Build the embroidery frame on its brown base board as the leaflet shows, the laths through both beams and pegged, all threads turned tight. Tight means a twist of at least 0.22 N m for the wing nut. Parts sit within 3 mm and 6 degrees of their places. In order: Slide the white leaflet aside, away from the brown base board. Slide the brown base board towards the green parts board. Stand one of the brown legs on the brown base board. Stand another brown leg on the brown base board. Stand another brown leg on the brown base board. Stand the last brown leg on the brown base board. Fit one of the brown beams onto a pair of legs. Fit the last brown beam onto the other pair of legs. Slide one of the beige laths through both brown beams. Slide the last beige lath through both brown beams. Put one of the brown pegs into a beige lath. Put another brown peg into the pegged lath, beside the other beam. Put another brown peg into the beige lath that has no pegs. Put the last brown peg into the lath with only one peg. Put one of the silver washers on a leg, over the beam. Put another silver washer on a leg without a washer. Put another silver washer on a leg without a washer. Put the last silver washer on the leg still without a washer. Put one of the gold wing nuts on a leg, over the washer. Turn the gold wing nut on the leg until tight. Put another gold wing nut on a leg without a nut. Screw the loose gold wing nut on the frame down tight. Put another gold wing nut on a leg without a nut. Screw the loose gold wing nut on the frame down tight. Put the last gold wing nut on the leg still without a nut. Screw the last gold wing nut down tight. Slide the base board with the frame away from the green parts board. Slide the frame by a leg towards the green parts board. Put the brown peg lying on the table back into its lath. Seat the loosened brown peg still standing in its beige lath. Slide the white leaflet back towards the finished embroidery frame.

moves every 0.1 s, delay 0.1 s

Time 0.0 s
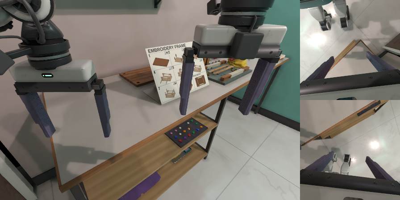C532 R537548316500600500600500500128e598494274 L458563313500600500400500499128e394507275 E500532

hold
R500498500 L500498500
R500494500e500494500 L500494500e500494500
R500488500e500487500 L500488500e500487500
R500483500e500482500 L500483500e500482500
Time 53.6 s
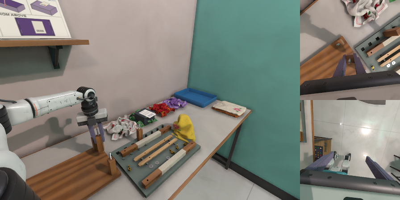C524 R590551259500600500566500425128e599497186 L434623393505600505595494532027e400547323 E549524

L454503473495463504500
L454502474495463504500
L454501474496464505500e486503477
L454501474497464506500
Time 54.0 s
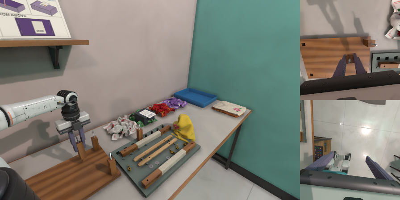C524 R590551259500600500566500425128e599497185 L410624379497600498557503582027e390549309 E549524

L455502474498464506500
L454502474498464506500e490498480
L454501474499464507500e491501479
L454501473499464508500e492501479
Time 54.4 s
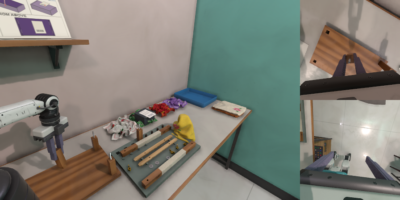C524 R590551259500600500566500425128e599497186 L392624369491599493511508599027e387548302 E549524

L454502473500465508500e493499481
L454502474500465508500e495498484
L458501476501467509500e495498486
L464501479501472508500e497499488
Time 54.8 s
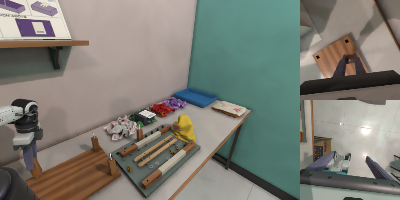C524 R590551259500600500566500425128e599497186 L370625356484598486452505587027e383548291 E549524

L474500485501480506500
L485501491501488504500
L493501496
hold
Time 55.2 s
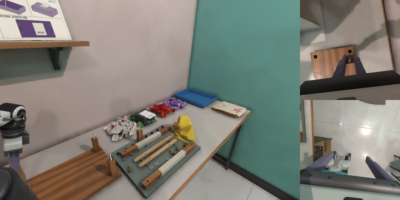C524 R590552259500600500566500425128e599498185 L362627352481597484434500575027e382549289 E549524

L500499500500500500500
hold
L500500500
L499501499
L498502497
L497503496
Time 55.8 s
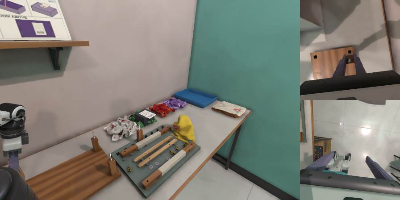C524 R590552259500600500566500425128e599497185 L362627351481597484434500575027e382549289 E549524

L496503496
L496502497
L497502497500499500500
L497503497
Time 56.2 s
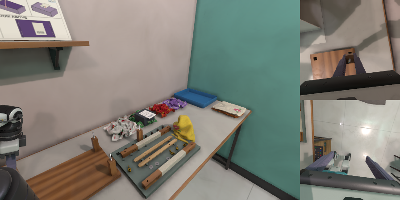C524 R590552259500600500566500425128e599497185 L360628349481597484434500575027e382550287 E549524

L497503497
L497503497
L498503497
L499504498
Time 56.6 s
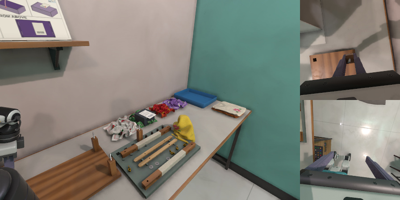C524 R590552259500600500566500425128e599497185 L359630348481597484434500575027e382550286 E549524

L500505499
L500506500
L500506501
L500505500
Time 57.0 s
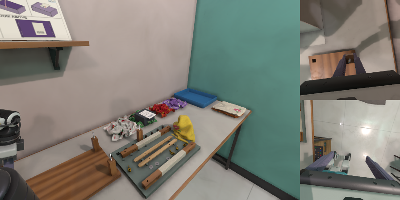C524 R590552259500600500566500425128e599497185 L359632348481597483434500575027e382550286 E549524

L500505500
L500505500
L500505500
L500505500
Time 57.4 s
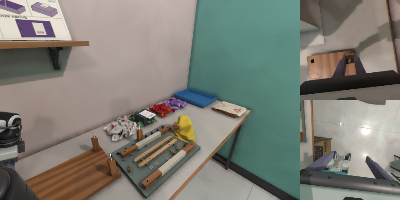C524 R590552259500600500566500425128e599497185 L358635348481597483434500575027e382551287 E549524

L500505500
hold
L500500500
hold
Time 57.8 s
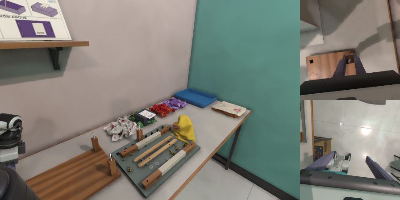C524 R590552259500600500566500425128e599498186 L358636348481597483434500575027e382551287 E549524

hold
hold
hold
hold
L500500500500500500517
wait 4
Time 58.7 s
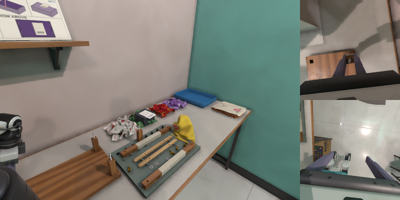C524 R590552259500600500566500425128e599497185 L358636348481597483434500575027e382551287 E549524

hold
hold
hold
L500493500
L500485500
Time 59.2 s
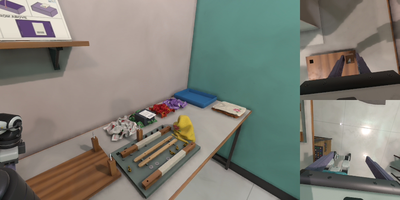C524 R590552259500600500566500425128e599497185 L358635348481597483434500575044e382551287 E549524

L500482500
L500481500500500500497
L500479500500501500497
L503476502499503499497
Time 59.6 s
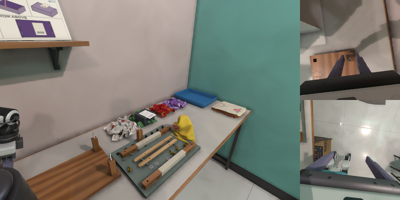C524 R590552259500600500566500425128e599497185 L358627348481597484434500575044e381547285 E549524

L514474507498514498500e500494500
L526475514498525497500
L532481518497532497500
L536488519496536496500
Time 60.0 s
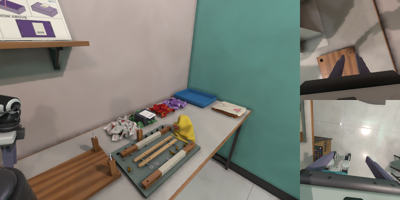C524 R590552259500600500566500425128e599497185 L366616352480597487456503590041e382544287 E549524

L537494520496537497500e503499513
L537497520497537497500e503502512
L536498520497537498500e504500514
L536499520496537499500e505498516
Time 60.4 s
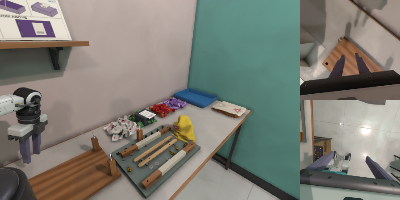C524 R590552259500600500566500425128e599498185 L383613361479597493513509599041e383543293 E549524

L537500520496537499500e507499521
L537500520496537500500e508498521
L536500520496537500500e509499522
L536500520495537501500e510500522
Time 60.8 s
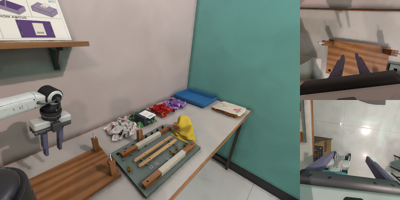C524 R590552259500600500566500425128e599497185 L399613370476597500564516575041e387542302 E549524

L537500520495537502500e512499524
L537500520495537503500e513500524
L536499520496537503500e514500523
L536500520495536503500e515501523
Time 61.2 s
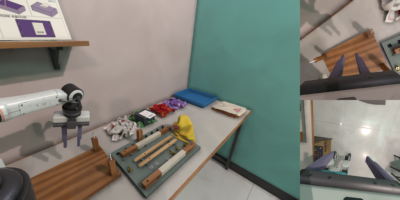C524 R590552259500600500566500425128e599497185 L413613378475597505592522533041e391542310 E549524

L536500519495536504500e518503525
L537500520495537505500
L537500520495537506500
L536499520494536506500
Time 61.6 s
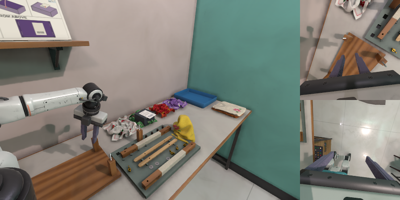C524 R590552259500600500566500425128e599497185 L432613388473595513591529470041e401543324 E549524

L536499520494536507500
L537500520494536507500
L537500520494536508500
L536499520494536509500
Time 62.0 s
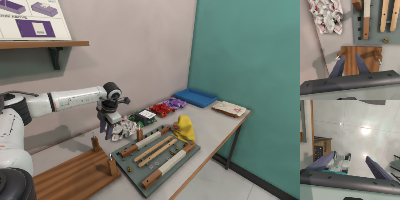C524 R590552259500600500566500425128e599497185 L446613395472594518563532429041e410545332 E549524

L536499519494536509500
L536499520494535510500
L537500520494535511500e534500517
L537500520493535511500
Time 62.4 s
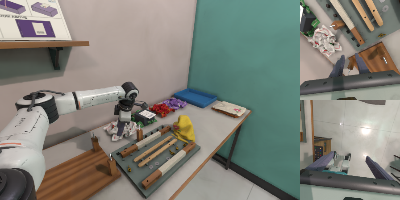C524 R590552259500600500566500425128e599497185 L462612404470592525511529405041e424547340 E549524

L537500520493535511500
L536503519493535512500
L535504519494534513500
L533506518494531512500
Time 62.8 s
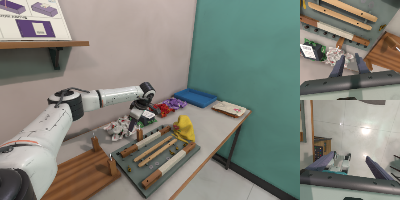C524 R590552259500600500566500425128e599497185 L478613413469590531456515411041e440547346 E549524

L525508513495523509500
L515510508498514506500
L507507504500507502500
L502502501500502500500
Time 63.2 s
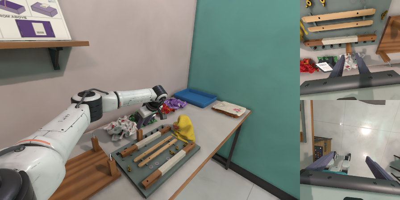C524 R590552259500600500566500425128e599497185 L489616419468588535427501432041e453549348 E549524

hold
L500500500
L499502501
L497509504
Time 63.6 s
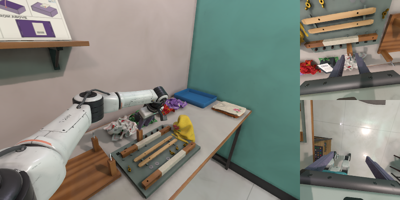C524 R590552259500600500566500425128e599497185 L490617420468588536426500433041e454549348 E549524

L494517506
L493521508
L493522508
L494520508
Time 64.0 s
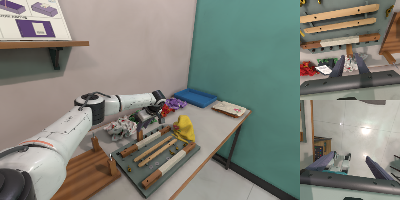C524 R590552259500600500566500425128e599497185 L487625422468588536426500433041e455553348 E549524

L494518507
L494517507
L494517507
L496513506
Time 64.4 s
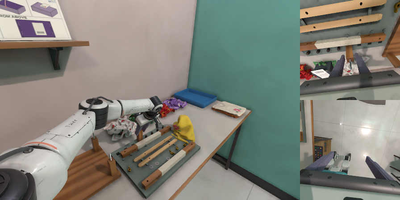C524 R590552259500600500566500425128e599497185 L485632425468588536426500433041e457555348 E549524

L497508503
L499503501
hold
L500500500
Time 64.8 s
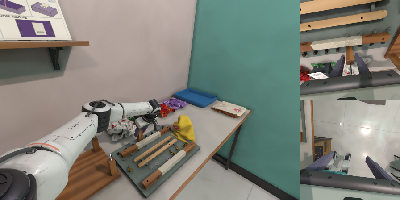C524 R590552259500600500566500425128e599497185 L484636427468588536426500433041e458557347 E549524

hold
L500500500500500500460
L500500500
hold
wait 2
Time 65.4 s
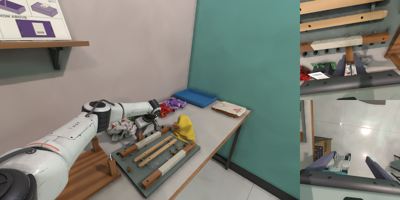C524 R590552259500600500566500425128e599497185 L484636427468588536426500433027e458557347 E549524

hold
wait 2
L500493500
L499484500
L496477497499499500500
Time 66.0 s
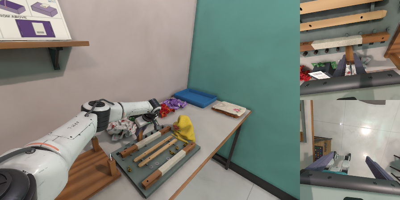C524 R590552259500600500566500425128e599497185 L483633427468588536426501433027e457556347 E549524

L490475492499496499500
L477479482499491497500
L464485472498487496500
L457492467498485496500
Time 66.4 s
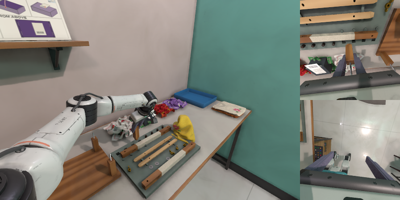C524 R590552259500600500566500425128e599497185 L476624421468589532432502427027e448552347 E549524

L456497465497484496500
L456500465497484496500
L457502465497483497500
L456503465497483497500
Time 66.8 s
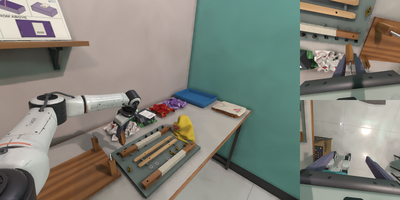C524 R590552259500600500566500425128e599498185 L455623404467592521454503411027e423548340 E549524

L456503465497483498500
L458502463498483498500
L459502462498483499500
L460502460497483499500
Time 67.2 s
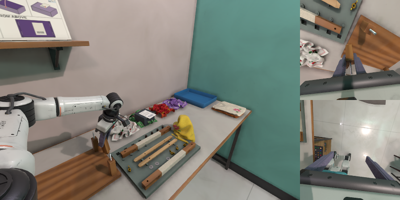C524 R590552259500600500566500425128e599498185 L438624390466593511475503403027e411546332 E549524

L463502459497483499500e471493473
L465502457498483500500e473495471
L467501456498483501500
L469501454498483501500
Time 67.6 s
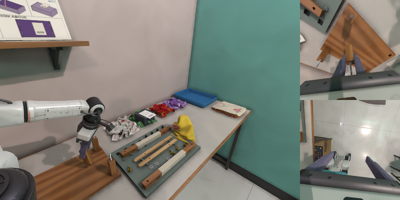C524 R590552259500600500566500425128e599498185 L422625371465594500501500400027e398542320 E549524

L470502452498484501500
L472502451498484502500e482493467
L475501450497484502500e485494468
L476501450497484503500e487492468
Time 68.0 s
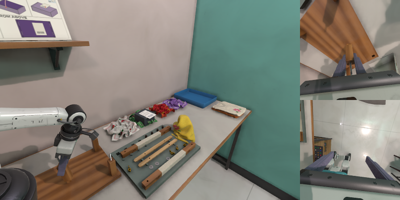C524 R590552259500600500566500425128e599497185 L409625350465593489526498403027e388538305 E549524

L476501450498484504500e488491465
L476501450498484504500e490491464
L476500450498484504500e492490463
L476500451498484504500e495489465
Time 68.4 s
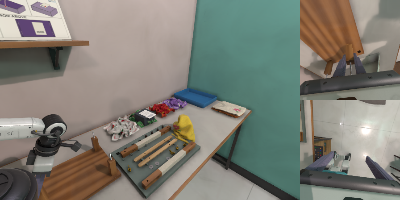C524 R590552259500600500566500425128e599497185 L398625328464591478549498413027e383534289 E549524

L478501454498485504500e497489467
L483501465499489504500
L489500477499493503500e501489487
L495500489e501491495
